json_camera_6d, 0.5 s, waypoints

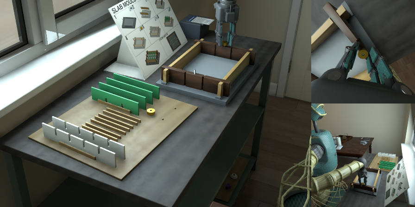R 282 -259 1678, 1 85 52, 99 -8 11, 33. Camera 754, 0 -85 -52
{"arm": {"position": [0.282, -0.259, 1.678], "rotation": [-0.136, -0.516, 0.846, 0.991, -0.078, 0.112], "gripper": 0.033}}

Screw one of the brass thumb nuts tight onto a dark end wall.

{"arm": {"position": [0.282, -0.258, 1.678], "rotation": [-0.920, -0.195, 0.340, 0.392, -0.485, 0.782], "gripper": 0.033}}
